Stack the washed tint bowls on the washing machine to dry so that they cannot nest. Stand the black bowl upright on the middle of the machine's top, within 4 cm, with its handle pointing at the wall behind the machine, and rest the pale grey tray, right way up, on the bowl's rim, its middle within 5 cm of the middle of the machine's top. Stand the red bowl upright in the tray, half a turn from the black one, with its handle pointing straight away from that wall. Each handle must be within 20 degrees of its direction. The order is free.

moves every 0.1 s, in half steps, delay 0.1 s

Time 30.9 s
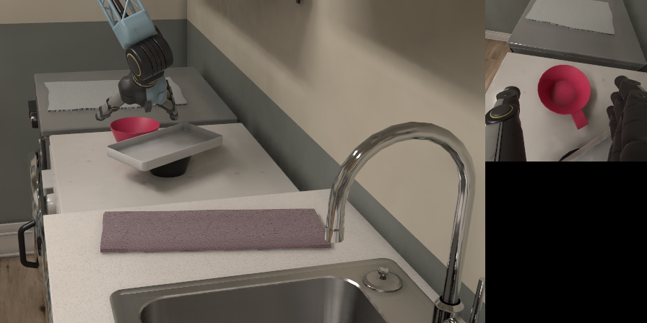C523 R437658713480568571594493534152t500408676i530590678m500590678r470590678e385519685

R491556539498498499500t500503499i500496499m500496499r500496499e501542529
R491552533t500503499i500497499m500496499r500497499e500540527
R491540525t500501500i500501500m500499500r500499500e500530518
R495524515t500507502i500497501m500497501r500497501
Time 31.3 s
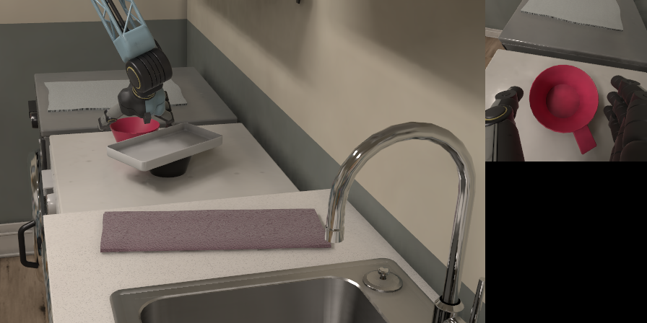C523 R434670721479568570593493535145t500414676i530583678m500583678r470583678e385528691

R498514509t500501500i500499500m500499500r500499500
Rt500503501i500497501m500497501r500497501
Rt500507502i500496501m500495501r500496501
Rt500499499i500499500m500499500r500499500
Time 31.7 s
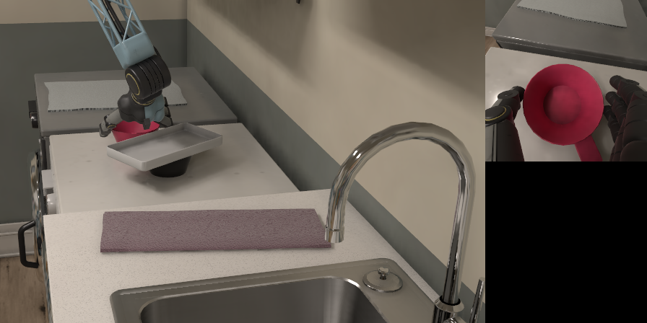C523 R434673723479568570593493535141t500416677i530582679m500581678r470581678e385530691

Rt500502498i500497499m500497499r500497499
R498500500t500503498i500494499m500495499r500494499
Rt500508499i500491499m500492499r500491499
Rt500510500i500490500m500490500r500490500
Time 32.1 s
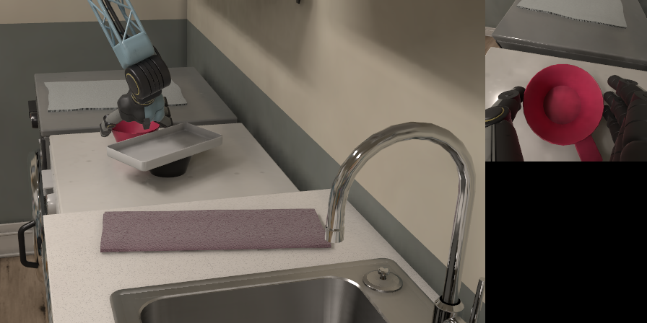C523 R434673723479568570594493535130t500421676i530575678m500575678r470575678e385530692

Rt500509500i500490500m500490500r500490500
Rt500495500i500495500m500501500r500495500
Ri500495500m500501500r500495500
Rt500502501i500499500m500497501r500499500
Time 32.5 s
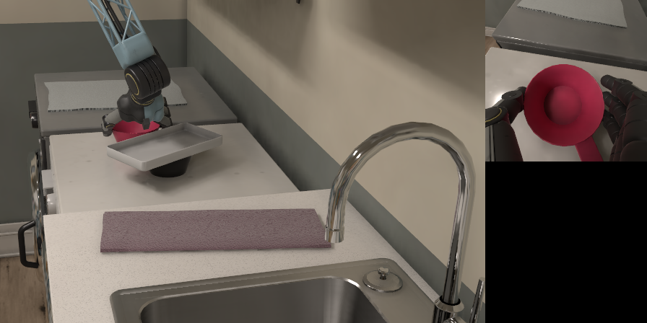C523 R434673723479568570594493535123t500425676i530566678m500571678r470565678e385530692

Rt500513502i500495501m500491501r500495501
Rt500521502i500492501m500487501r500492501
Rt500519501i500492500m500487501r500492500
R500496500t500517501i500493500m500483501r500492500
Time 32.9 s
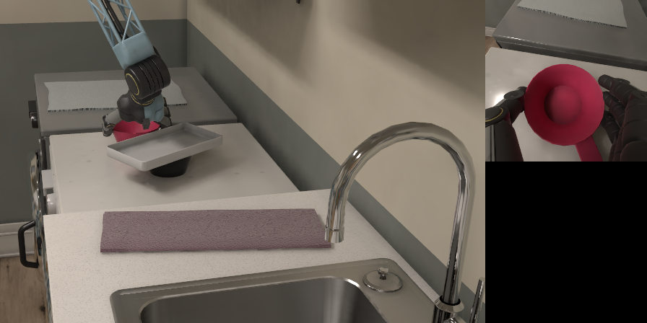C523 R434673723479568570594493535120t500428677i530559679m500572678r470561679e385530692

R500484500m500481501r500491500
R501464498m500480501
R503434495t500515501
R506410490
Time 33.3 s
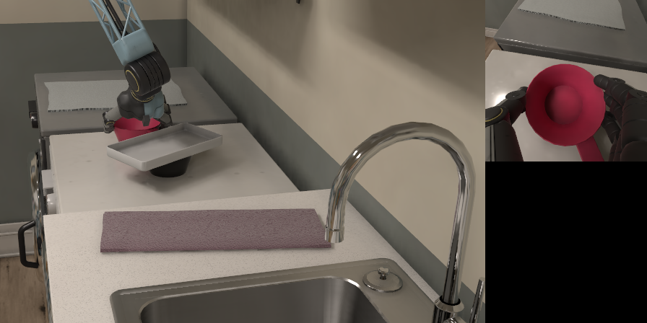C523 R434669723479568570594493535120t500429676i530554679m500572677r470561678e384527691

R508410484
R510430481t500514501m500484502r500492500
R507462488500500502500t500513501i500501499m500485501
Rr500493500
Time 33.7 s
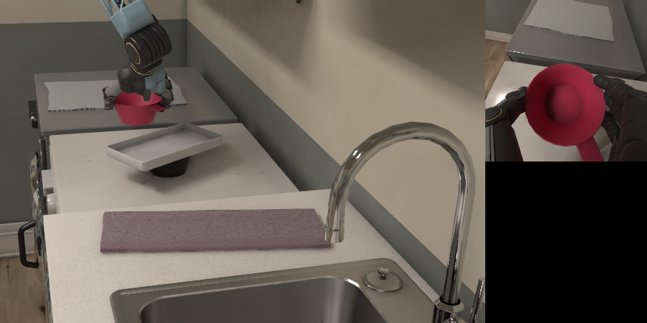C523 R436651720480569570594493534120t500429676i530554679m500572677r470561678e380513688

Rt500512501i500502500
Rt500511501m500486501
R500500498t500510501r500494500
R504496491500508500500i500501500m500485501
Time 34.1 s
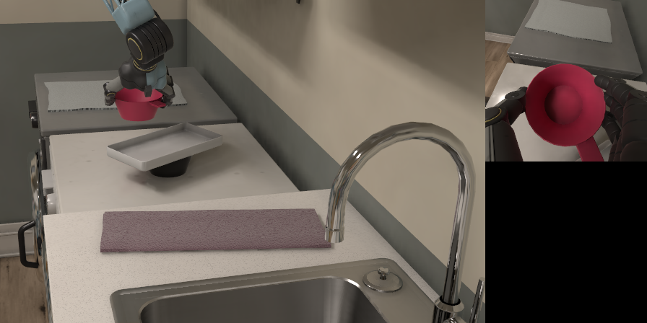C523 R436651720479568570594493534120t500428676i530556678m500572677r470561678e380513688

R509490479500516500500m500484502
R515486468500532500500
R519484460500546500500
R517486461500556500500e479456491
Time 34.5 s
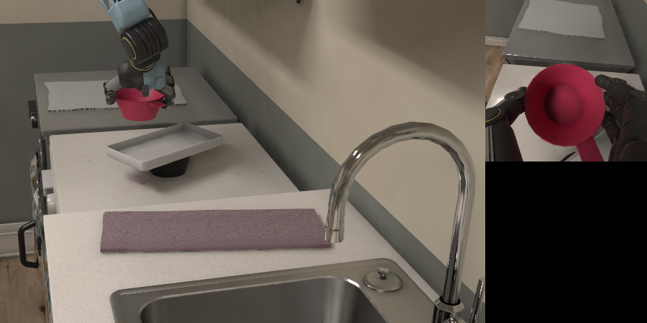C523 R438649716488568572597493523120t500428675i530557678m500572677r470561678e379510686

R516490463500562498500e472458496
R516492465500564498500e469460501
R516494465500564500500e469464507
R516496465500564500500e469470516
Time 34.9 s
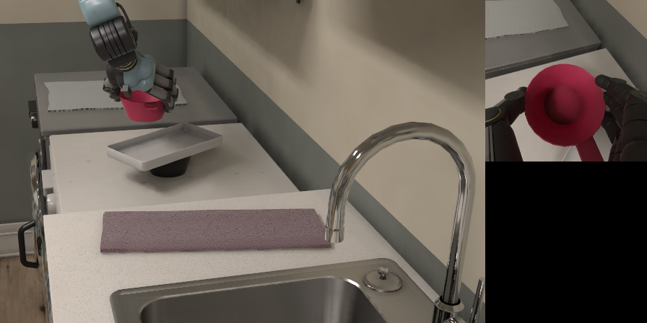C523 R443647707523568569596493474120t500428675i530557678m500571677r470561678e373499685

R517498467500564500500e464476523
R517498467500566498500e460482532
R517498467498566499500e455488544
R517498469498566500500e451494553
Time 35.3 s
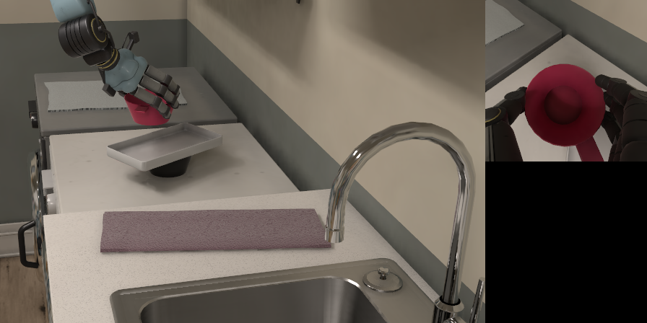C523 R447646700549568555578494438120t500428675i530557678m500571677r470561678e368496688

R520500471500564500500e449504561
R522500470500566498500
R524502470498566499500
R524506472498566499500
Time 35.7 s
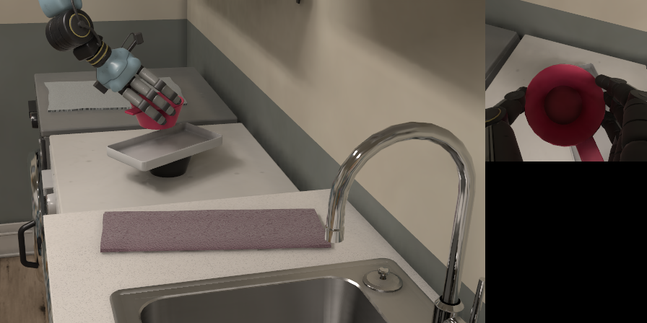C523 R452647691569568523536494407120t500428675i530557678m500571677r470561678e356497702

R524512470498562499500e441552590
R524522470498554499500e453568587
R524530472500544498500e468576573
R520536479500530498500e486570553
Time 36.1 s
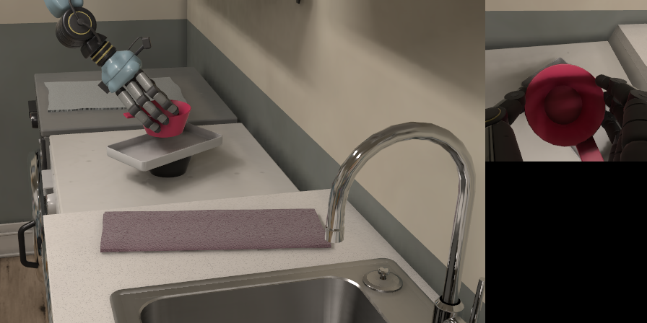C523 R457650684572569493496494400120t500428675i530557678m500571677r470561678e348508717

R513538487498516499500t500508501m500488501r500496500e500556533
R507530494t500503501m500496501r500499500e503538520
R501520498t500499500m500501500r500501500e503524512
R500508500i500501500e499510506
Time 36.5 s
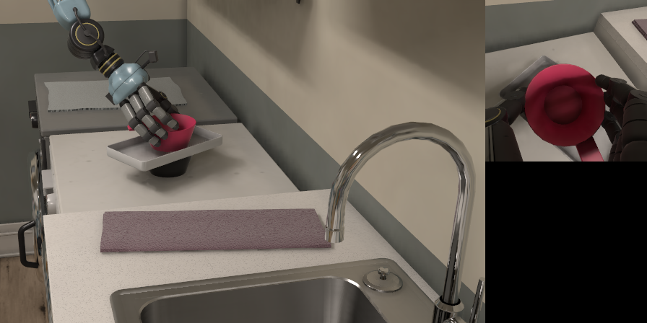C523 R459657681571568484485493401121t500427675i530557678m500572677r470561678e349515721

Ri500502500m500501500r500501500e500504502
Rt500499500r500501500
R500500500t500497500i500504500m500502500r500503500
Rt500494500i500509500m500506500r500509500
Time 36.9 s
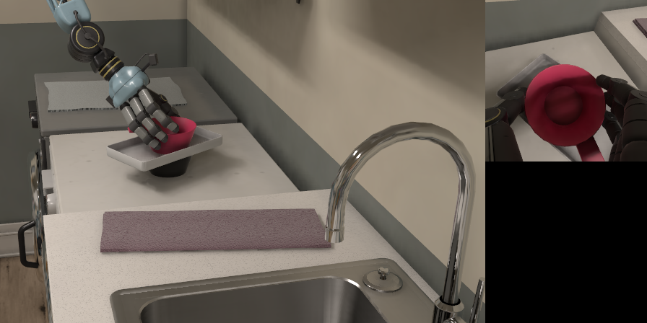C523 R459658681571568484485493401126t500425675i530559678m500574677r470563678e349517722

Rt500493500i500515500m500508501r500513500
Rt500492500i500517500m500509501r500514500
Ri500514500r500510500
Rt500498500i500508499m500501500
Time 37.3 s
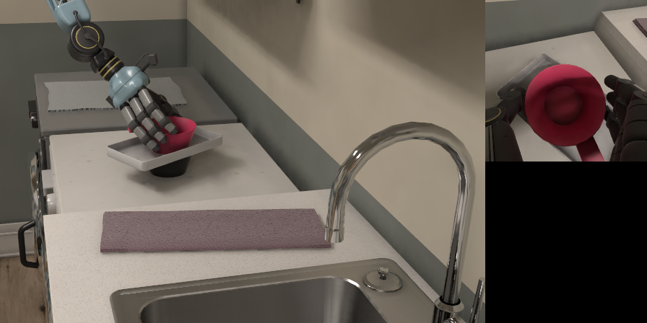C523 R459658681571568484485493401143t500417675i530575679m500584678r470577678e349517722

Rt500501500
R500498500m500498500
R496492501t500497501i500503500m500502500r500503500
R488482501t500493501i500507500m500506500r500507500
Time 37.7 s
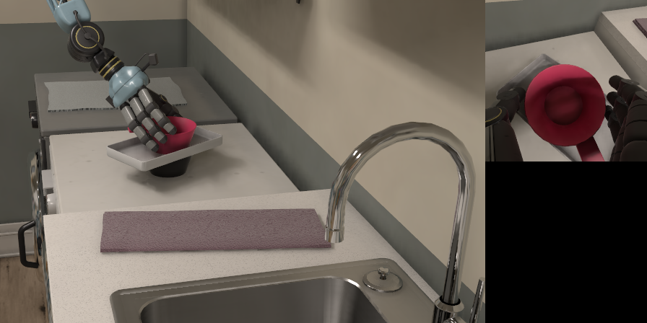C523 R459658681571568484485493401142t500417675i530581678m500583678r470581678e349517722

R476464502t500493500i500507500r500507500
R462448503t500496500m500502500r500504500
R442434499e440436498
R424430491m500499500e429430494
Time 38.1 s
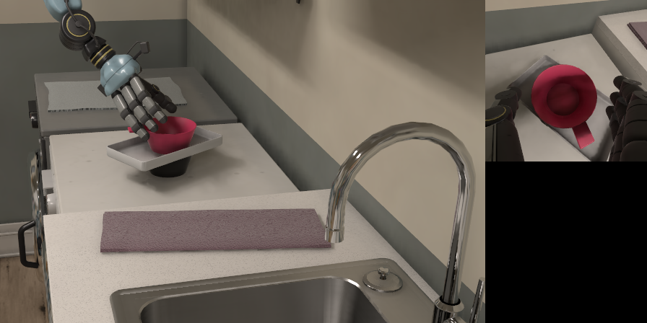C523 R453649681572568485485493401152t500410676i530588678m500589678r470588678e344510721

R408438483e424430493
R399448474e424438491
R396458469e428446490
R402466470e434454491
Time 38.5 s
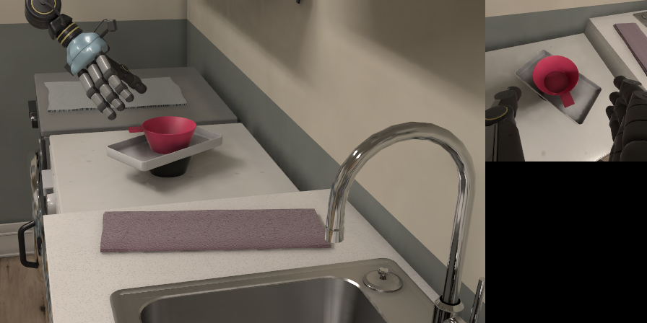C523 R431635677572568485485493401152t500410676i530588678m500588678r470588678e325492718

R426476474e449468494
R453486482e467482498
R479494491e484492500
R493500497e492498502
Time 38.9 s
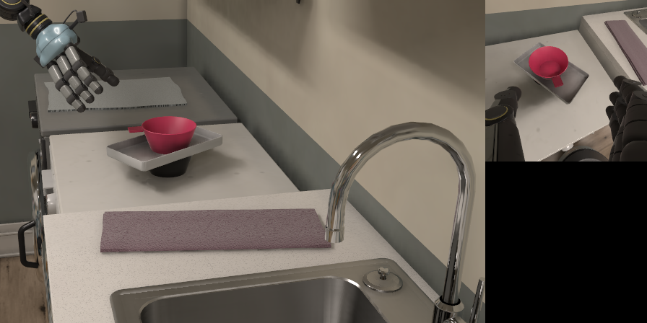C523 R419632673572568485485493401152t500410676i530588678m500588678r470588678e317487717

Re499502502
hold
hold
hold
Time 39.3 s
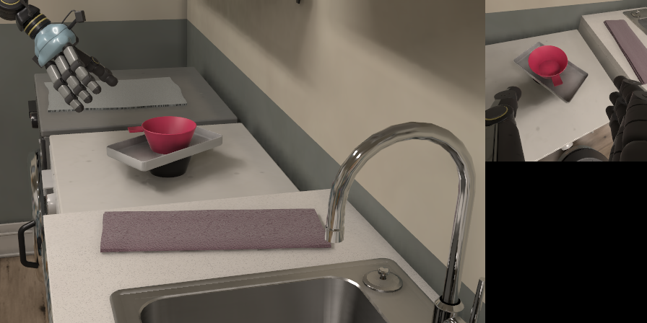C523 R419632673572568484485493401152t500410676i530588678m500588678r470588678e317487717

hold
hold
hold
hold
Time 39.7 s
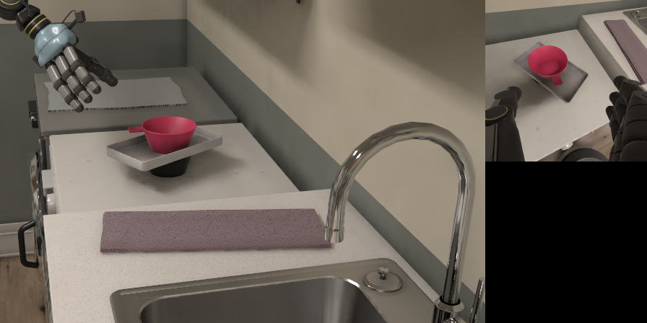C523 R419632673572568484485493401152t500410676i530588678m500588678r470588678e317487717

hold
hold
hold
hold
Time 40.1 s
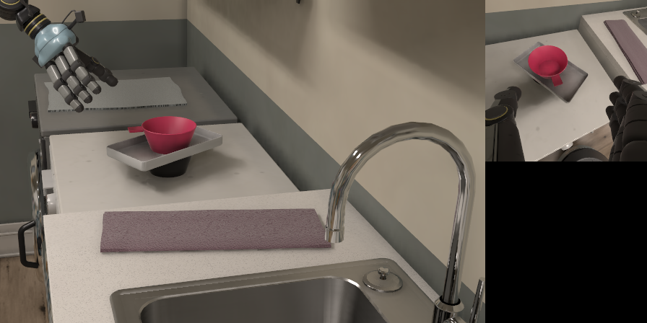C523 R419632673572568484485493401152t500410676i530588678m500588678r470588678e317487717

done
